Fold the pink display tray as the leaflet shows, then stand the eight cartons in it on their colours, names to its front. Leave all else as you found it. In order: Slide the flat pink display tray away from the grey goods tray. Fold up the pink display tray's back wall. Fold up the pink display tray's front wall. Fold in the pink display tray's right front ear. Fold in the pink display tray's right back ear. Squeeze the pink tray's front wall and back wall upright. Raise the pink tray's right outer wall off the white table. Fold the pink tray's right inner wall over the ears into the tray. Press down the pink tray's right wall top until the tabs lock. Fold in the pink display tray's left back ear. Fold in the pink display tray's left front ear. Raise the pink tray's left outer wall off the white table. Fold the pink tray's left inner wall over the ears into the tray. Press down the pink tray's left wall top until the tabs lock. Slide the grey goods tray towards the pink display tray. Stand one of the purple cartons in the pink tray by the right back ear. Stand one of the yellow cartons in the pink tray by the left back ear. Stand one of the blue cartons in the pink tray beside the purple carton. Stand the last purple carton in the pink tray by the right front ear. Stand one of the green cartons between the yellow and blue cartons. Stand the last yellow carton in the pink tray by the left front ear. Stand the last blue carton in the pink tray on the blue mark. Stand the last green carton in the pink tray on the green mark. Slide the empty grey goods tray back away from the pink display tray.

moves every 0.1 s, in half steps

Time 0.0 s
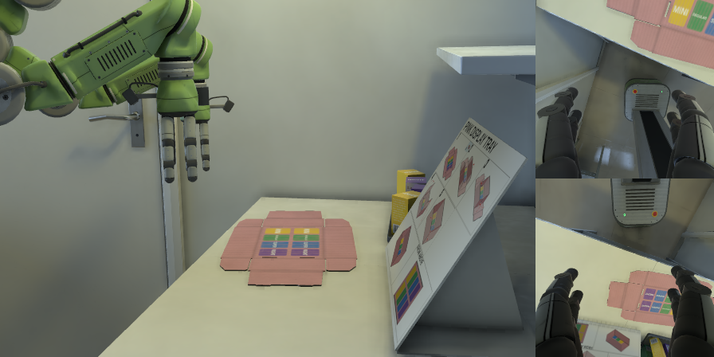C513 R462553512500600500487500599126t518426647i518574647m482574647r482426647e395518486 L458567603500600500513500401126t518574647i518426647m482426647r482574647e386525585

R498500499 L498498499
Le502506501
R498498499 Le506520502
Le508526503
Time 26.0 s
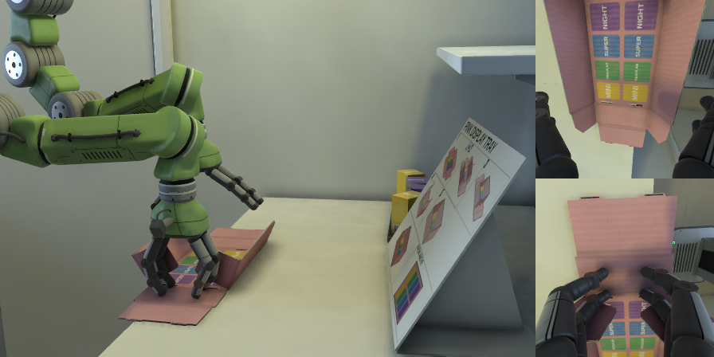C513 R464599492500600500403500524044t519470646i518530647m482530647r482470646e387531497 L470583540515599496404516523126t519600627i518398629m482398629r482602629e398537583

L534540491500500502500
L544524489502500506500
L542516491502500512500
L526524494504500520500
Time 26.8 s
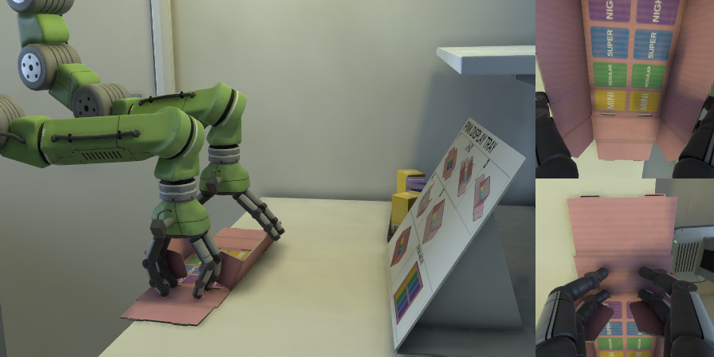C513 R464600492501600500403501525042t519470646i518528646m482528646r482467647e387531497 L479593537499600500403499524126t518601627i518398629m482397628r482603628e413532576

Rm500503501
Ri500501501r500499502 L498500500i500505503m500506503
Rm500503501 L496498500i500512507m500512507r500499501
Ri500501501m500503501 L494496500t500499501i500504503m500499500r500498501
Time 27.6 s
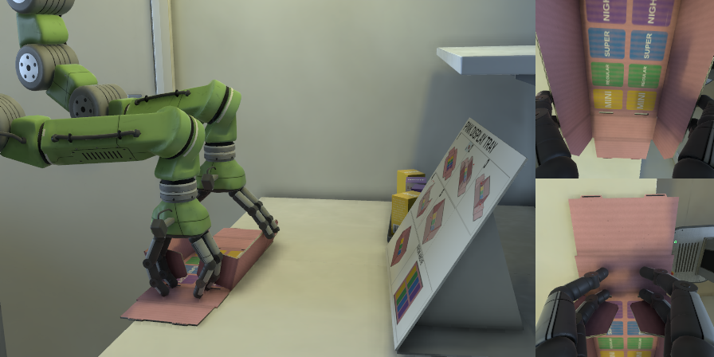C513 R464599492501600500403501525043t519470646i518529646m482529647r482469647e387531497 L477592538500600500403500524126t518596631i518403633m482402633r482597633e411533577

Rm500504501 Lt500497502i500505503r500495503
Lt500497502i500505503m500505503r500496503
Ri500503501 Lt500497502m500505503r500496503
R500500500500500500500r500501500 Li500504503m500505503
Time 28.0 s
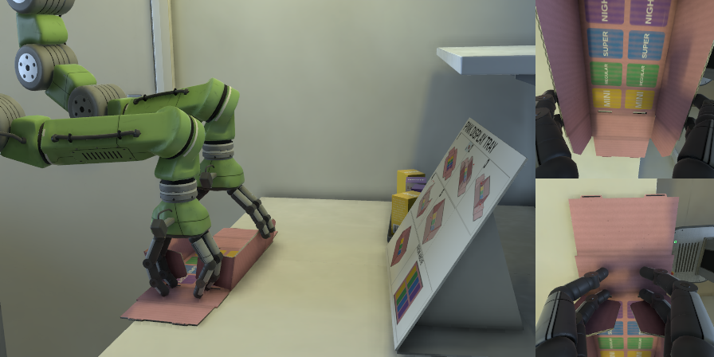C513 R464599492501600500403501525043t519470646i518529646m482529647r482469647e387531497 L476591538500600500403500524126t518593633i518407635m482406635r482593635e410533577

Lt500498502i500505503m500505503r500495503
Rm500503500 Lt500497502i500506503m500506503r500494503
Lt500496503i500506503m500507504r500492504
Lt500492505i500511504m500512505r500487505
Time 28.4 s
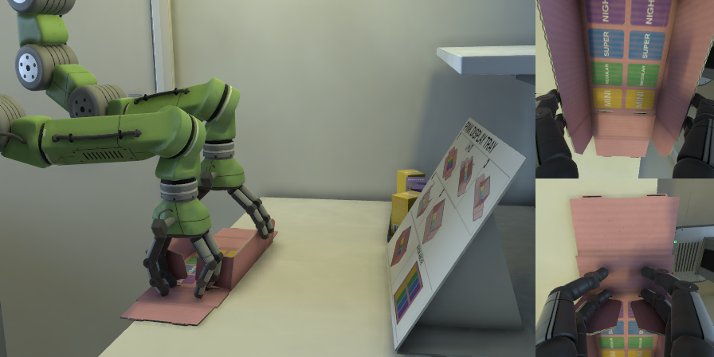C513 R465599492501600501403501525044t519470646i518530647m482532647r482470647e387531497 L477591538500600500403500524126t518591635i518410637m482410637r482591636e410533577

Rm500501500r500500499 Lt500490506i500512505m500513506r500486506
R494508500i500502500m500499500 L492500502t500491505i500512505m500513506r500487506
R490516502498498502500 L486496504t500493504i500512505m500512505r500488506
R488518502m500499500 L486494504t500495503i500510505m500511505r500489505
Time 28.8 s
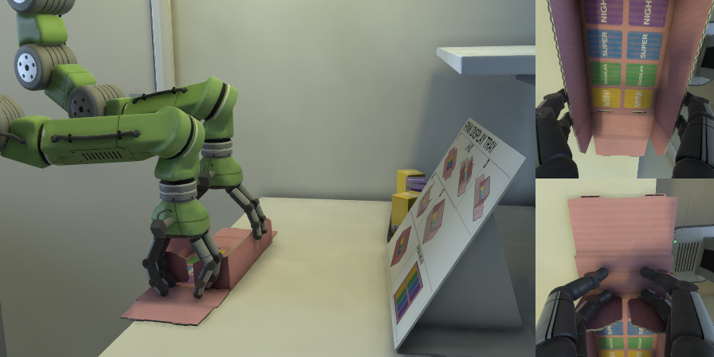C513 R464599492501600501403501525043t519470646i518529646m482532647r482471646e387531497 L476590538500600500403500524126t518581641i518420641m482419641r482580641e409533578

Rr500499500 L492494502t500496502i500510504m500510504r500490504
Ri500504501 L496494498m500509504
Rm500499501 L498494498i500508503
Ri500505502
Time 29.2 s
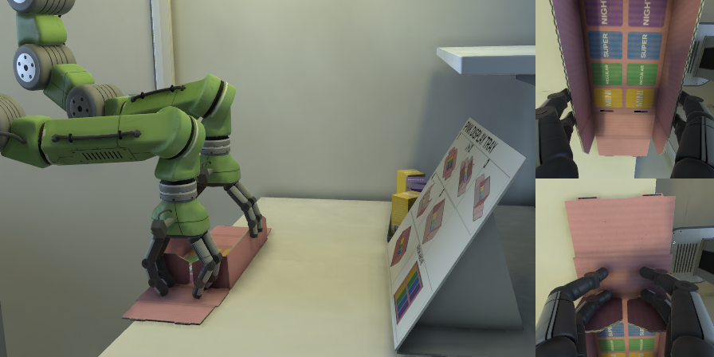C513 R464600492500600501403500524042t519470646i518528646m482531646r482471646e387531497 L475589539500600500403500523126t518576643i518424643m482424643r482576643e409532578

Rt500500501 L498500500
Ri500506502m500498501 L496502500
Rr500498501
Lt500502499i500503501m500503501r500498501
